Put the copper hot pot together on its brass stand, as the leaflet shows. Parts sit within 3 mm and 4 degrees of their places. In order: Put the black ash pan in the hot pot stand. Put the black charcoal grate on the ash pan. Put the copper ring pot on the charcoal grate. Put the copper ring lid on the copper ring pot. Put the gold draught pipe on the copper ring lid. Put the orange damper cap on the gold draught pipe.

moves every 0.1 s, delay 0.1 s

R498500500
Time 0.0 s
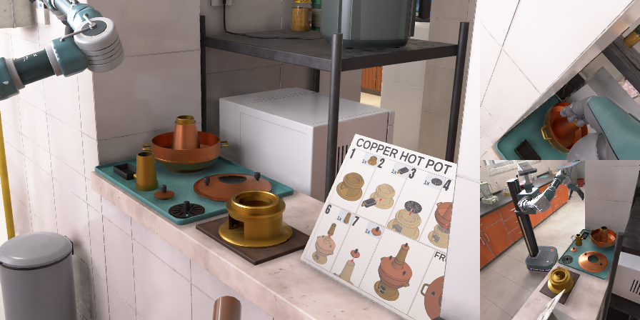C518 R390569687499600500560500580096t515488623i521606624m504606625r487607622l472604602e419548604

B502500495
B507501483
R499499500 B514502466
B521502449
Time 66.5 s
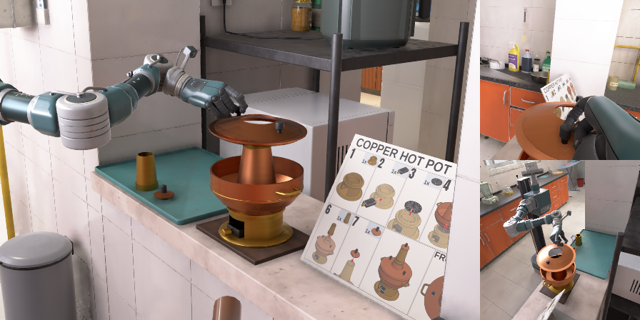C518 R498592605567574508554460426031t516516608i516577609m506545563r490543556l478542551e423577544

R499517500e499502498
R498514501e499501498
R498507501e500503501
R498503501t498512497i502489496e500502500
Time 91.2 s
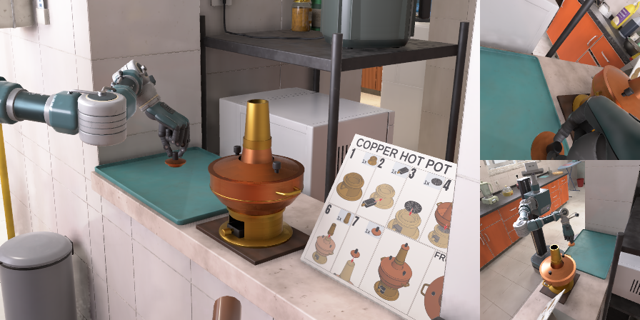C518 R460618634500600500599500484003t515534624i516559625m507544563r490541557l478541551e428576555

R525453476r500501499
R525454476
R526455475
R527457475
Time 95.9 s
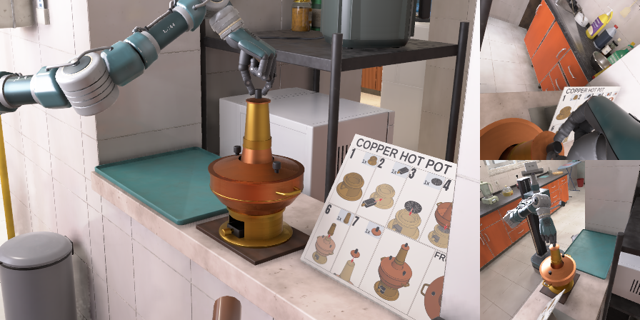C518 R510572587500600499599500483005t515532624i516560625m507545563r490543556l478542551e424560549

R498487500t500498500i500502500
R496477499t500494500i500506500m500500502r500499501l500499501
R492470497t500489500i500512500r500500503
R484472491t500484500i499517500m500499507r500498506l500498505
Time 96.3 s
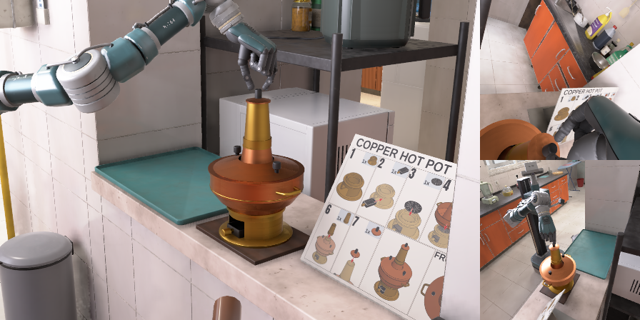C518 R509566587500600499599500483011t515528624i516565625m507545564r490543557l478541551e425557551

R475480483t500483500i499517500m500500506r500499504l500499504
R468488477m500500506r500497504e485502470
R465492475m500500505r500498504l501499503
R465494476l501499503
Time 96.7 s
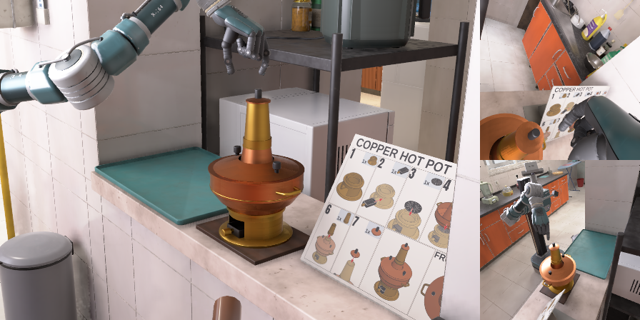C518 R499559580500600499599499483038t515511624i515583625m507544571r490540562l478540556e419556541

R468494478m500499503
R476495484r500501501l500500502
R484497490i500501501r500501501
R492498496
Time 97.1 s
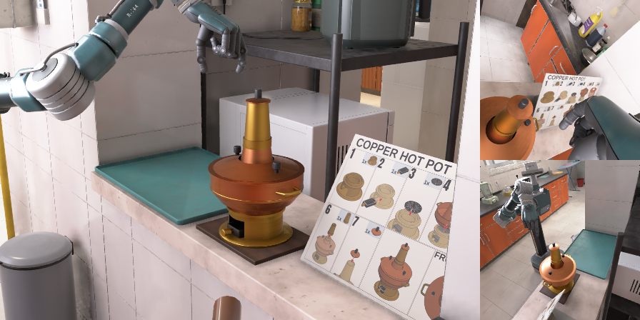C518 R488557572501600499599499483039t515509624i515584625m507543574r490540565l479539559e415559534

R496499499
hold
hold
hold
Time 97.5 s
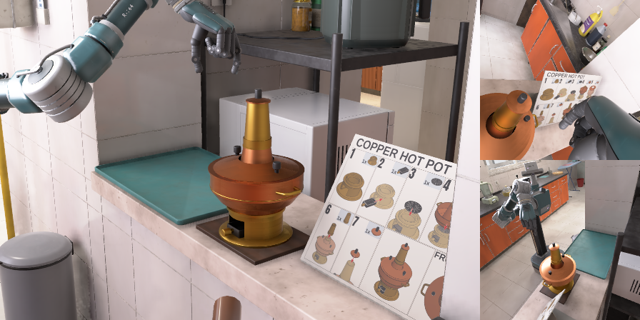C518 R487557571500600499599500483040t515509624i515585626m507543574r490540566l478539559e414559533

hold
hold
hold
hold
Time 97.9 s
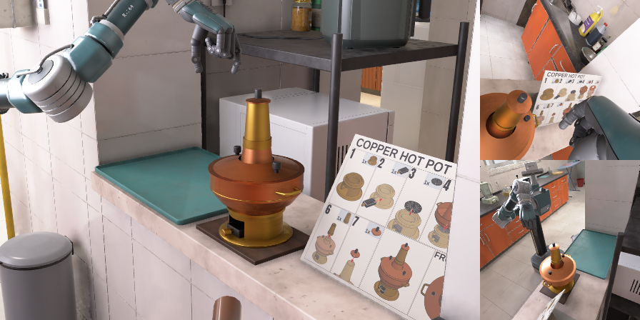C518 R487557571500600499599500483040t515509624i515585626m507543574r490540566l478539559e414559533

hold
hold
hold
hold
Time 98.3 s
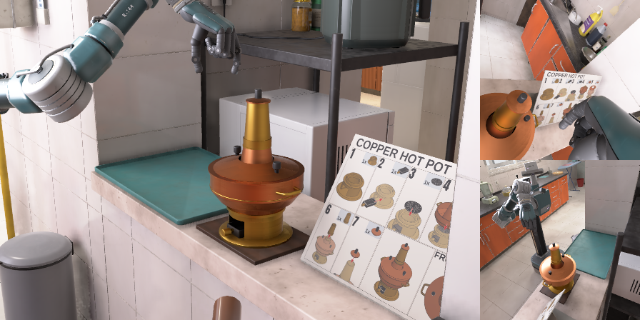C518 R487557571500600499599500483040t515509624i515585626m507543574r490540566l478539559e414559533

done
